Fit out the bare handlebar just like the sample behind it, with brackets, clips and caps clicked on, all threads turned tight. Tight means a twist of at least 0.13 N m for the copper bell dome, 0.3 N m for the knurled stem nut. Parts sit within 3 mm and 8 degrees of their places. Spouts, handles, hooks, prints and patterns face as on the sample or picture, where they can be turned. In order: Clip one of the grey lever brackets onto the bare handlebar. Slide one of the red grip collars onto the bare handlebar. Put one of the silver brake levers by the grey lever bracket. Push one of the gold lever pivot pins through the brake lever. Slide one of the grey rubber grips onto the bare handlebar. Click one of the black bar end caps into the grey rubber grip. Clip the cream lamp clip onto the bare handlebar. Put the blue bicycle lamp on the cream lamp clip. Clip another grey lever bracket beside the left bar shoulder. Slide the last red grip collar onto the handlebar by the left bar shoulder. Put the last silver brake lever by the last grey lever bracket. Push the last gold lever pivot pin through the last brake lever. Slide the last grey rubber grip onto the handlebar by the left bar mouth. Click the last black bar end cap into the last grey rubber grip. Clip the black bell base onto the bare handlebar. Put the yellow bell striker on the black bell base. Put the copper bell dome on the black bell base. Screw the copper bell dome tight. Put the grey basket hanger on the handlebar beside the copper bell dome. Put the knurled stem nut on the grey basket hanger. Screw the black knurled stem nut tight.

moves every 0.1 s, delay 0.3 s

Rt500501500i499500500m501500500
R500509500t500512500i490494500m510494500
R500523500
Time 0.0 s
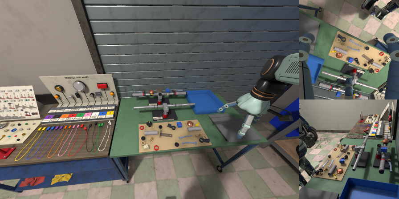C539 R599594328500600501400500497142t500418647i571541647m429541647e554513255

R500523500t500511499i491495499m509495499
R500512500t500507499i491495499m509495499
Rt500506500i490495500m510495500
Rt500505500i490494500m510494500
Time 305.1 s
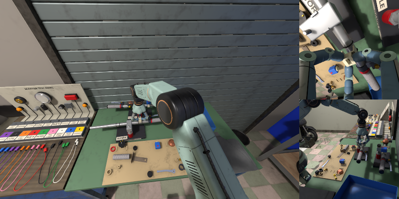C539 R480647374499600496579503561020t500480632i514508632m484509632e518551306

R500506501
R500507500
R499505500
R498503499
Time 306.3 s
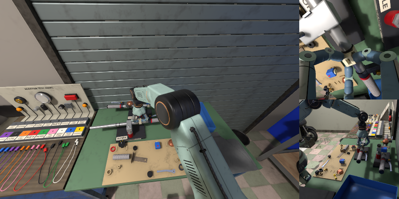C539 R480652375500600496578502563020t500480632i514508632m484509632e517553307

Rt500506496i493495495m509494493
Rt500502499i497498499m503498498
Rt500499500i501501500m499500500
Rt500497500i503502500m497502500
Rt500495500i504502500m496502500
Rm497502500
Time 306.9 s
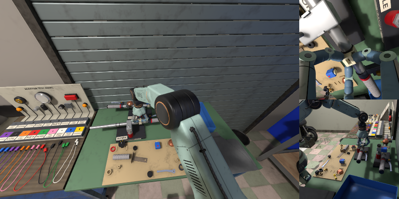C539 R480652375500600496578502563020t500480632i514507632m484509632e517554307

Rt500499500i504502500
Ri503502500
R500498500m499501500
R500489500
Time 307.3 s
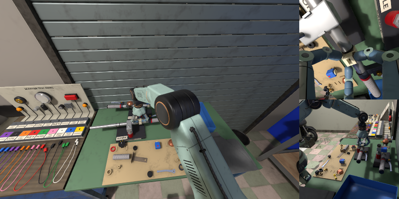C539 R480652375500600496578502563029t500476632i518510632m480511632e517554307

R500480500i501501500
R500484500t500499501
hold
hold
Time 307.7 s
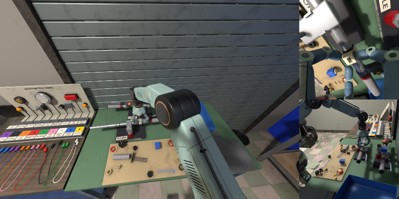C539 R480650375500600496578502563031t500476632i521511632m479512632e517553307

hold
hold
hold
R501500500
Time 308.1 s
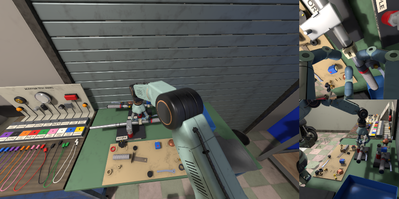C539 R480646375500600496578502563033t500475633i521512632m479512632e518551306

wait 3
Rt500505500i496498501m504498501
R500499500501500500500
R500498500t500505500i496498500m504498500
R500498500501500500500t500504500i495497500m505498500
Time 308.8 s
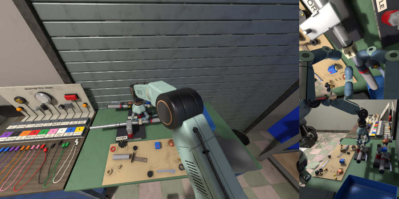C539 R480646375500600496578502563033t500475633i521512632m479512632e518551306

R500498500502500500500t500503500i495497500m505497500
Rt500503500i495497500
R500498500501500500500t500504500i495497500m505497500
Rt500504500i495497500m505497500
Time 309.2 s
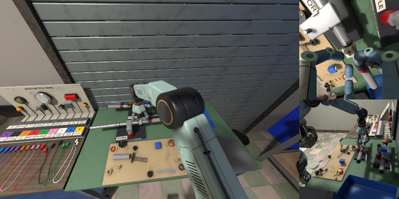C539 R480646375500600498578501563021t500482633i516509633m484509633e518550305

Rt500504500i495497500m505497500
Rt500505499i495497499m505497499
Rt500505499i495497499m505497499
Rt500505500i495497500m505497500
